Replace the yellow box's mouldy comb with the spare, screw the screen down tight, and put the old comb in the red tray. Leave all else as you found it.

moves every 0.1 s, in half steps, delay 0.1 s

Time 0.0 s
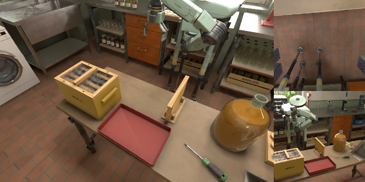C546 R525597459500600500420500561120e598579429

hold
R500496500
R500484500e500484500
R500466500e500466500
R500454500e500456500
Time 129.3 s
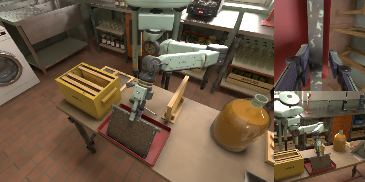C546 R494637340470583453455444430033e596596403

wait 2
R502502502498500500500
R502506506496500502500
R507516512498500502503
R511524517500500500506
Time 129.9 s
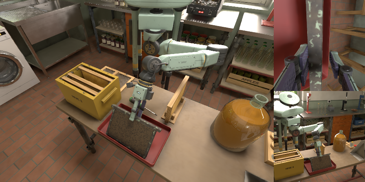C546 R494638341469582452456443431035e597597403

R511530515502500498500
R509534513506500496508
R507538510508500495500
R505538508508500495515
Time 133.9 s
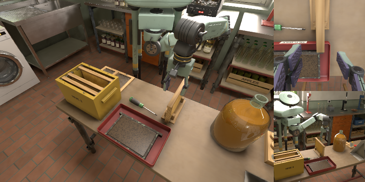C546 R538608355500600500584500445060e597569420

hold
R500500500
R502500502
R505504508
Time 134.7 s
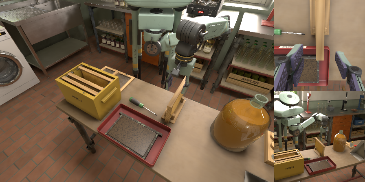C546 R541610359500600500584500446055e600570424

R544540565
R540546561
R529544548
R520544531
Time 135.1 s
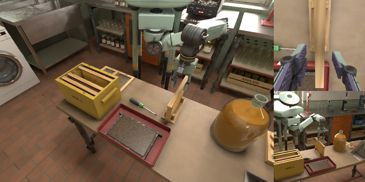C546 R550619372500600499584500446044e608577439

R513542517
R507536510
R500526502
R498516500
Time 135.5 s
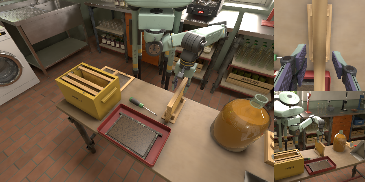C546 R553628377500600500584500446044e610583445

R500508500
hold
hold
R500500500500498500468
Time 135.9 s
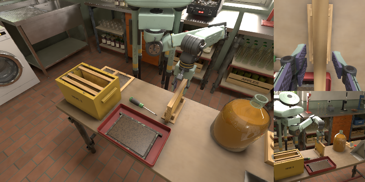C546 R553630377500600500584500446044e611584445

hold
hold
hold
hold
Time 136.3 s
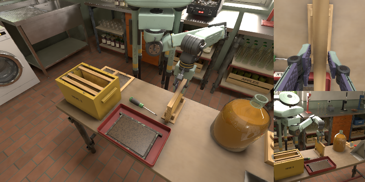C546 R553630377500600500585500447025e611583445

hold
hold
hold
hold
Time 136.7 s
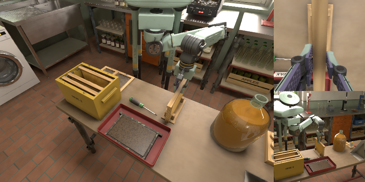C546 R553630377500600500585500447022e611583445

hold
R500494498
R500484498
R500466500
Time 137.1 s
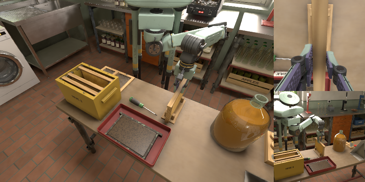C546 R553629377500600500585500447021e611583445

R500446502
R498424500500502500500
R496410500
R482412503500506500500
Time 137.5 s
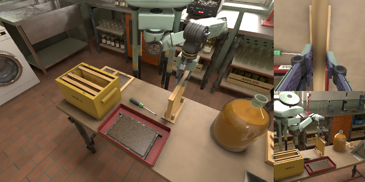C546 R552616377500600500584500446021e609578445

R466418508500512500500
R445434512500522498500e481480453
R427446515500528500500e482494433
R415456516500532500500e473488430
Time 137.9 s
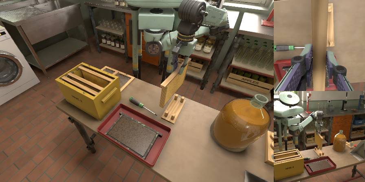C546 R543599379500600500577500436021e605571439

R409460518500536500500e465482426
R405460520500536500500
R405458518500536502500
R405458520500536502500e443472432
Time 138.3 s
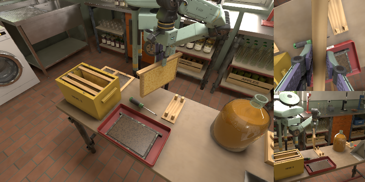C546 R523590383501600500557499418021e597566423

R403460520500536502500e435474430
R403466518500536500500
R403470518500536500500
R401478521500536502500
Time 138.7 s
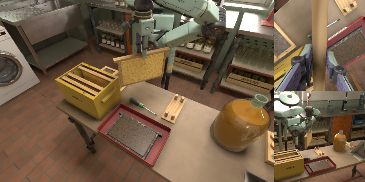C546 R501581387501600500532500405021e583559409

R401486521500536502500e420480447
R399494521500536502500e412494438
R397498521500536502500e404502436
R395500521500536502500e398506443
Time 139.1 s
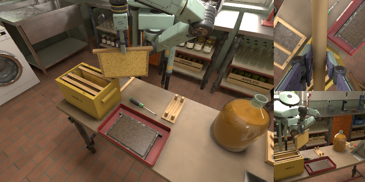C546 R479579392500600500505500400021e564554397

R397500521500536502500e395506453
R399502521500536502500e393506463
R397502521498536502500e392504471
R399502519498534502500e397504483
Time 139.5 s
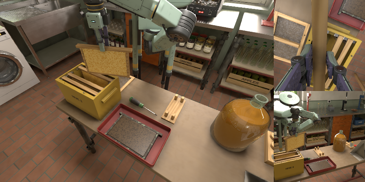C546 R459579396500600501480501402021e541555386

R401504519500534502500e397506491
R411506518500532500500
R427506515500526502500
R449504509500518502500
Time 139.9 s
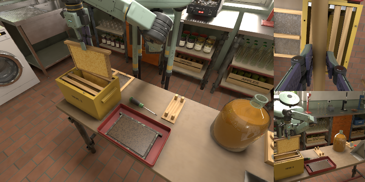C546 R436580401501600500453501411021e518556384

R470504504500512502500
R488502499
hold
R500500498
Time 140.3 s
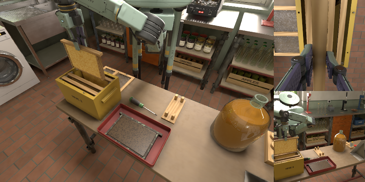C546 R430580402500600500447500415021e510557384

hold
hold
R500504500
R500512500
R500526500
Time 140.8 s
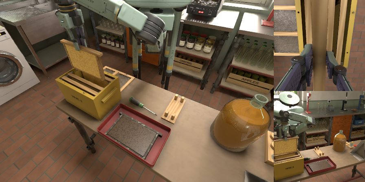C546 R430581402500600500447500415021e510557384

R500538500
R500552498
R500564500
R500574500
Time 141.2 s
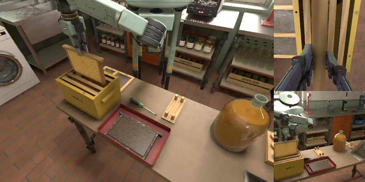C546 R430589402500600500447500415021e512560382

R500582500
R500588500500500500500
R500586500
R500574500
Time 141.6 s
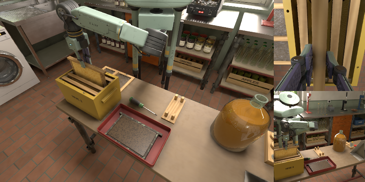C546 R429608402500600500447500415021e514568377

R502564500
R500550500
R500538500
R500526500
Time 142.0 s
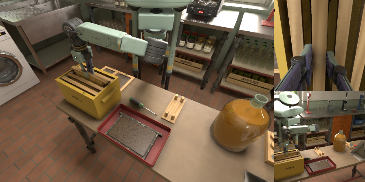C546 R430623402500600500447500415021e515574374

R502518500
R500510500
R500506500
hold
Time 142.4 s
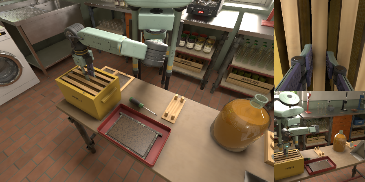C546 R430627402500600500447500415021e515576373

R500502500
hold
hold
R500502500500500500510
R500502500500500500505
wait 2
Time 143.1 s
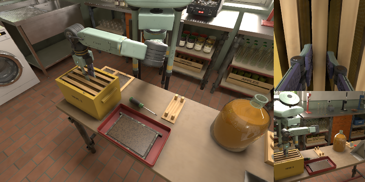C546 R430628402500600500447500415025e515576373

hold
hold
R500492500
R500482500
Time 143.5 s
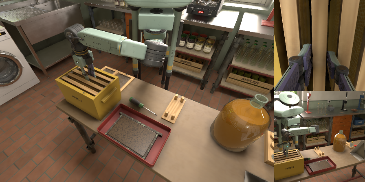C546 R430628402500600500447500415026e515576373

R500460500
R500446502500498500500
R503460512500490500500
R508484524500478500540
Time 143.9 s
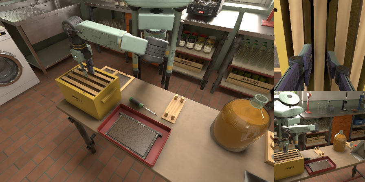C546 R430619402500600500449500414027e515573374

R515494541500458500540e496500500
R520492561500440500540e496494504
R525490579500424500540e495480510
R528488586500414500540e493476513
